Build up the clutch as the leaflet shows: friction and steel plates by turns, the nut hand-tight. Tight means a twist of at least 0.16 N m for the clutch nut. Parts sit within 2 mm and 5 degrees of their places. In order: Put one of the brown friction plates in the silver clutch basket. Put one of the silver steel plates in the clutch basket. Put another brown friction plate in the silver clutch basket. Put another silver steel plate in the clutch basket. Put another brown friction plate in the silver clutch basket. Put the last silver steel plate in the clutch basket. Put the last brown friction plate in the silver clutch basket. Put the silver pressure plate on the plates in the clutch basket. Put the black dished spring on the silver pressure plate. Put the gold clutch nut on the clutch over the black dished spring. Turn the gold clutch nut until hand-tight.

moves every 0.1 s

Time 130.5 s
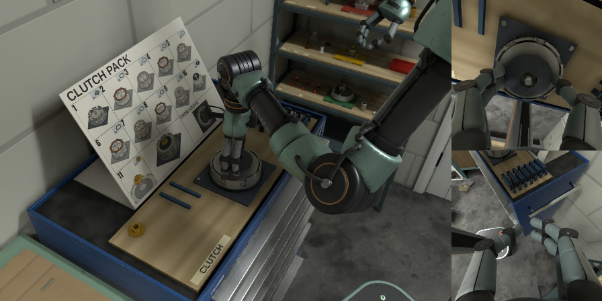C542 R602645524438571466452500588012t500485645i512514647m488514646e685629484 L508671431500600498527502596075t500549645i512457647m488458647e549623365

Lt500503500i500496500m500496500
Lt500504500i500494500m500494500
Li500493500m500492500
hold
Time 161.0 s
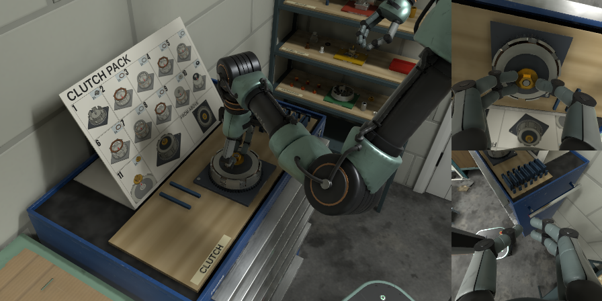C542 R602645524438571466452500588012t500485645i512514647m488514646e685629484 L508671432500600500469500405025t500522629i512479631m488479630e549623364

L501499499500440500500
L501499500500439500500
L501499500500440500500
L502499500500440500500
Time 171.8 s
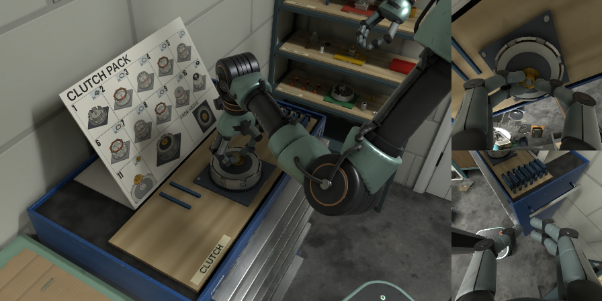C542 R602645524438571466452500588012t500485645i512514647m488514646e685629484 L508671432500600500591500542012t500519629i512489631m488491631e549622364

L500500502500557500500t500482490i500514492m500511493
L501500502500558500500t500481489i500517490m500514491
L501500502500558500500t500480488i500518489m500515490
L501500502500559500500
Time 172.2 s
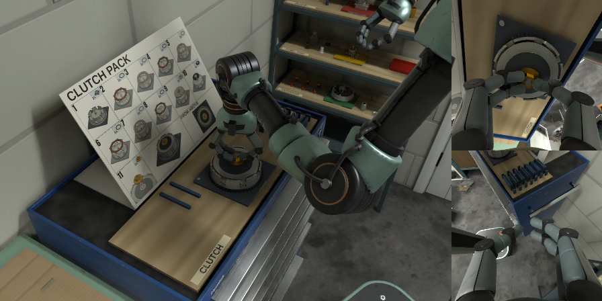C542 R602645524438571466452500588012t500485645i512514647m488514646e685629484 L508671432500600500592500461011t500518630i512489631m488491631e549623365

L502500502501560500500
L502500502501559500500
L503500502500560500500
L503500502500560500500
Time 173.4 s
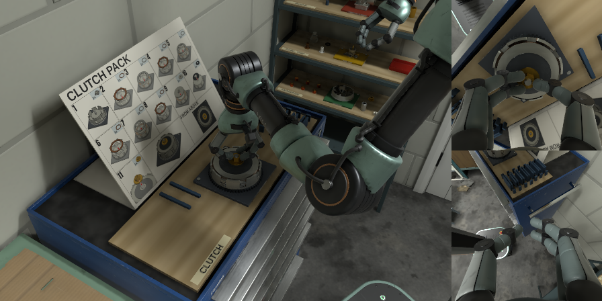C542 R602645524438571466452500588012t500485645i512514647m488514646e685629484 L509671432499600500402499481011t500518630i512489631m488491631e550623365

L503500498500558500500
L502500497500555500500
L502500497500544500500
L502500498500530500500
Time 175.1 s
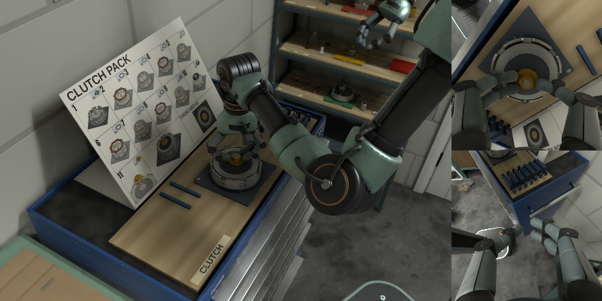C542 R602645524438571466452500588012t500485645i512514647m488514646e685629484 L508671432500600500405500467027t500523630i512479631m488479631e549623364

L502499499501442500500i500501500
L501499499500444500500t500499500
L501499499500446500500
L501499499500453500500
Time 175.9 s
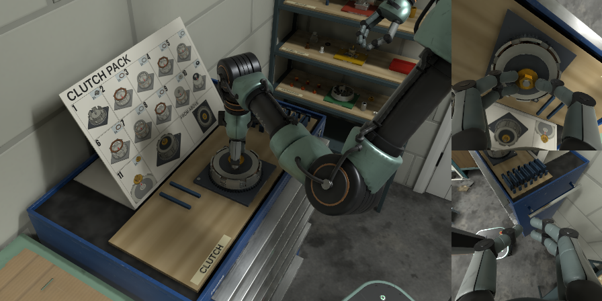C542 R602645524438571466452500588012t500485645i512514647m488514646e685629484 L509671432500600500493500400025t500521630i512480631m488480631e549623364

hold
L501499499
Lt500496500i500504500m500504500
L501499499501498500500i500505500m500505500
L501499500501495500500t500496500i500505500m500505500
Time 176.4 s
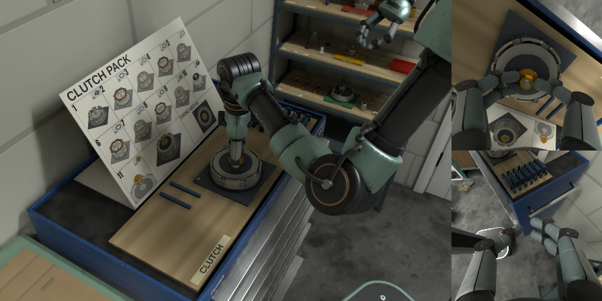C542 R602645524438571466452500588012t500485645i512514647m488514646e685629484 L509671432500600500494500400019t500518630i512482631m488483631e549623364

L501499500500490500500t500497500i500505500m500505500
L501498501500487500500t500502500i500505500m500505500
L501498501500488500500i500505500m500505500
L501499501500492500500i500505500m500501500
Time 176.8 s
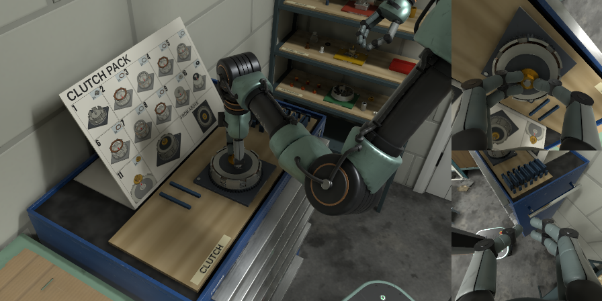C542 R602645524438571466452500588012t500485645i512514647m488514646e685629484 L508671432500600500510500400014t500519630i512488631m488488631e549623364

L501499500500496500500i500505500m500499500
Li500502500
Lt500492496i500504497m500506497
Lt500487494i500507495m500510495
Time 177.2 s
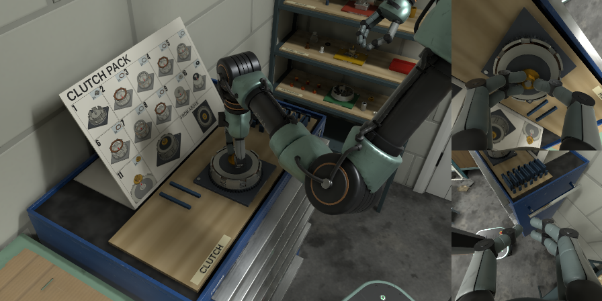C542 R602645524438571466452500588012t500485645i512514647m488514646e685629484 L509671433500600500513500401011t500518629i512491631m488488630e549623365

L500499499500502500500t500490495i500506496m500508496
L500500499500506500500t500490495i500507495m500509495
L501500499500512500500t500488494i500509494m500511494
L501500499500517501500t500487493i500511493m500512493
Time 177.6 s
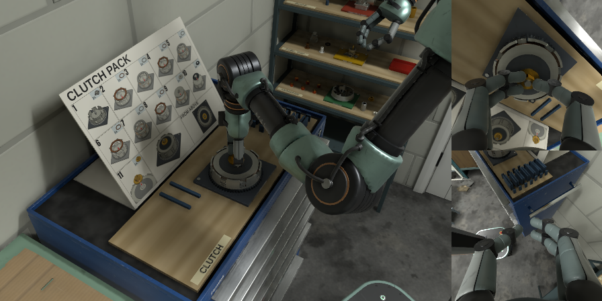C542 R603645524438571466452500588012t500485645i512514647m488514646e685629484 L509671433500600500502500400011t500517629i512491631m488488631e549623365

L501500500500521500500i500510493
L501500500500523500500t500486492i500511493m500513493
L501500500500523500500t500484490i500513491m500515491
L501500500500523500500t500483489i500514490m500516490
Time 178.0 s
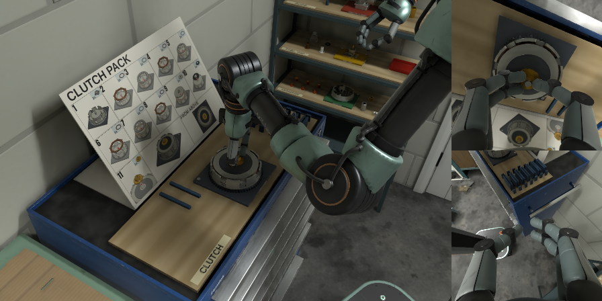C542 R603645524438571466452500588012t500485645i512514647m488514646e685629484 L509671433500600500471500404011t500517629i512491631m488488631e550623365

L501500500500523500500
L501500499500523500500
L501500499500523500500
L502500499500523500500
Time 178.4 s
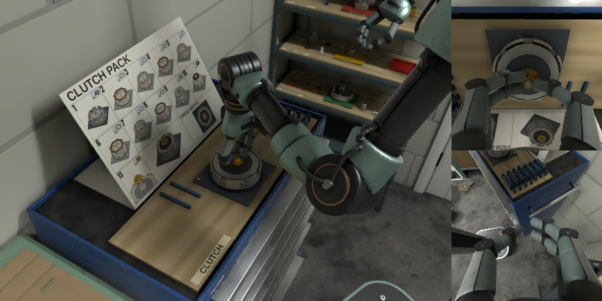C542 R602645524438571466452500588012t500485645i512514647m488514646e685629484 L509671432500600500441500419011t500517629i512491631m488488631e550623365

L502499500500522500500
L502499499500522500500
L502500499500522500500
L502500499500522500500
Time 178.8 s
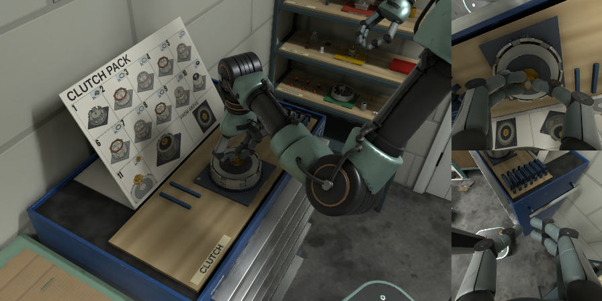C542 R602645524438571466452500588012t500485645i512514647m488514646e685629484 L509671432500600500419500441011t500517629i512491631m488488631e550623364

L502499499500517500500
L502499500500512500500
hold
L502499500500503500500
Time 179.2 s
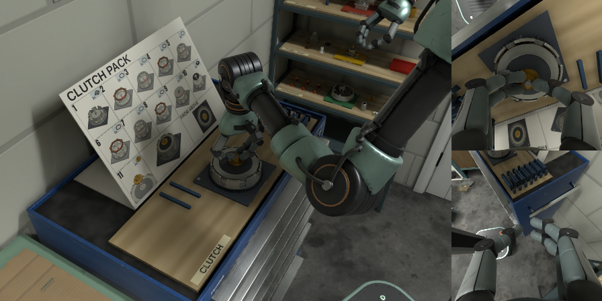C542 R602645524438571466452500588012t500485645i512514647m488514646e685629484 L509671432500600500412500453011t500517629i512491631m488488631e550623364

hold
hold
L502499500500504500500
L502499499500509500500
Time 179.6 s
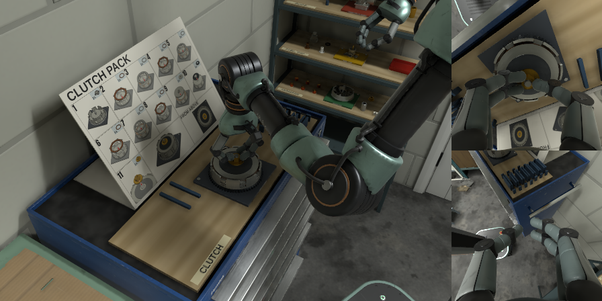C542 R602645524438571466452500588012t500485645i512514647m488514646e685629484 L509671432500600500410500457011t500517629i512491631m488488631e550623364

L502499499500515500500
L502499499500520500500
L502499499500519500500
L502499499500514500500
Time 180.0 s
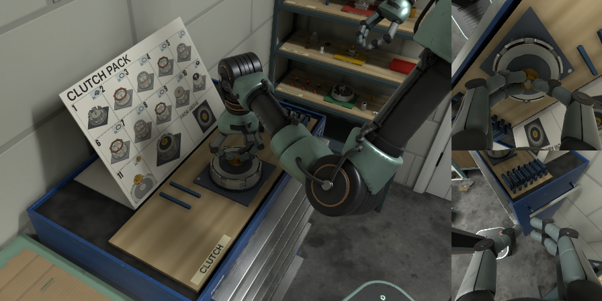C542 R602645524438571466452500588012t500485645i512514647m488514646e685629484 L509671432500600500402500479011t500517629i512491631m488488631e549623364

hold
L501499500500500500500
hold
hold
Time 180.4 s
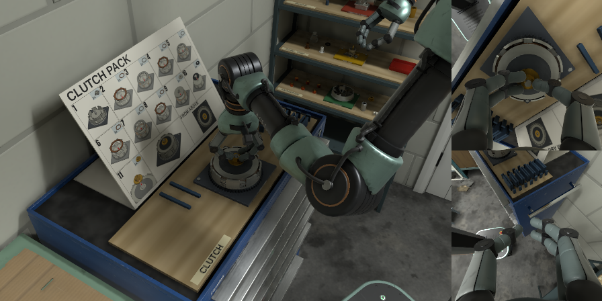C542 R602645524438571466452500588012t500485645i512514647m488514646e685629484 L509671432500600500402500480011t500517629i512491631m488488631e549623364

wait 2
Lt500484491i500513491m500515490
Lt500493496i500506496m500507496
Lt500501500i500499500m500499500
Lt500502500i500498500m500498500
Lt500503500i500497500m500497500
Lt500504500i500496500m500495500
L501499499t500509500i500487500m500490500
Lt500515502i500480500m500483500
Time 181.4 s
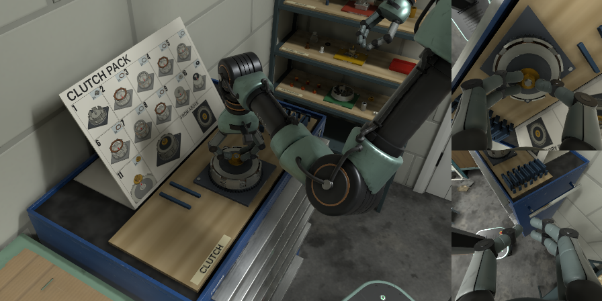C542 R602645524438571466452500588012t500485645i512514647m488514646e685629484 L509671432500600500402500481022t500522629i512485631m488483631e549623364

Lt500515506i500479505m500482505
Lt500510505
Li500493503
hold
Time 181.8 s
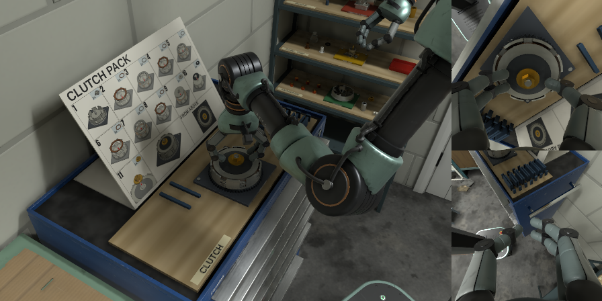C542 R602645524438571466452500588012t500485645i512514647m488514646e685629484 L509671432500600500402500481055t500537634i512465635m488465635e549623364

Lm500499500
Lt500499500
hold
L501496499
L502492499
L502482499
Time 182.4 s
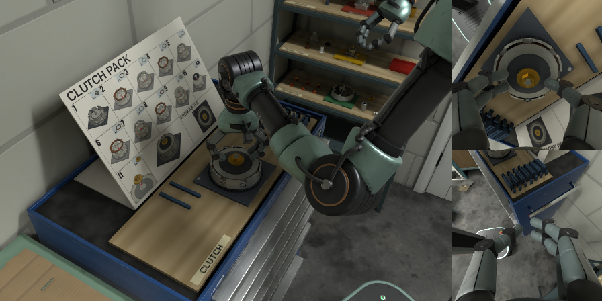C542 R602645524438571466452500588012t500485645i512514647m488514646e685629484 L509670432500600500402500481055t500536634i512464635m488465635e549622363

L503471500
L509465500
L517465500
L525468499501500500500
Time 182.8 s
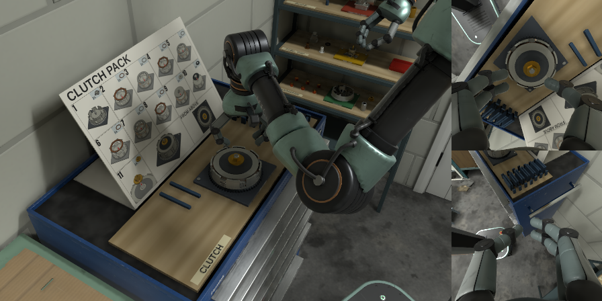C542 R602645524438571466452500588012t500485645i512514647m488514646e685629484 L513657432499600501402500481055t500536634i512464635m488465635e545619362

L529472499503500501500
L526479499504500501500
L518486499504500500500
L510492499503500500500
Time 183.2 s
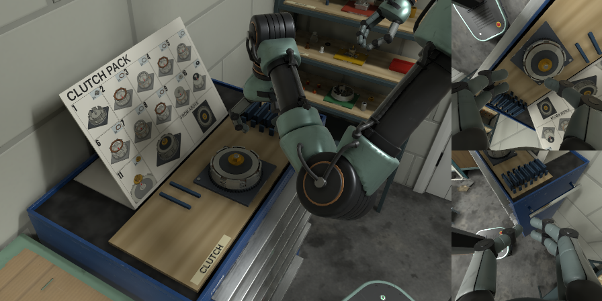C542 R603645524438571466452500588012t500485645i512514647m488514646e685629484 L522648432498600505402499481055t500536634i512464635m488465635e544617357

hold
hold
hold
hold
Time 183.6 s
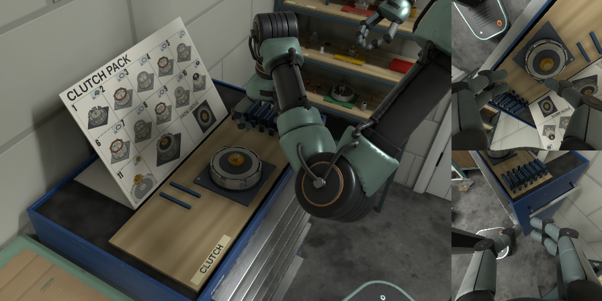C542 R602645524438571466452500588012t500485645i512514647m488514646e685629484 L523648432498600506402499481055t500536634i512464635m488465635e543616356

hold
hold
hold
hold
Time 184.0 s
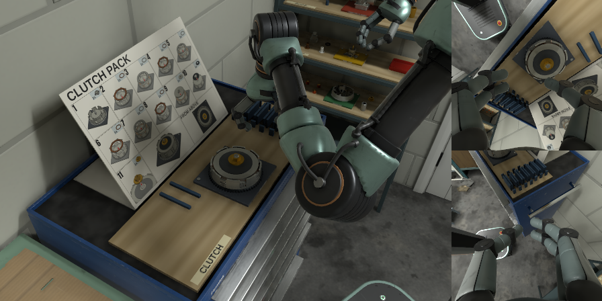C542 R602645524438571466452500588012t500485645i512514647m488514646e685629484 L523648432498600507402499481055t500536634i512464635m488465635e543616356

hold
hold
hold
hold
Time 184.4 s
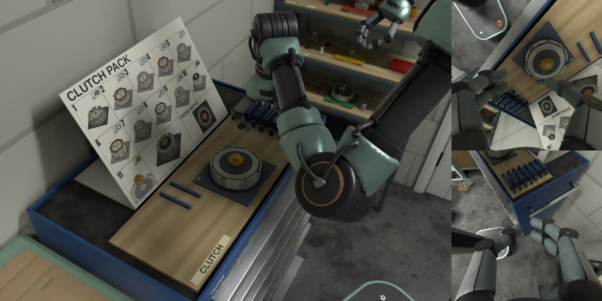C542 R602645524438571466452500588012t500485645i512514647m488514646e685629484 L523648432498600506402499481055t500536634i512464635m488465635e543616356

done
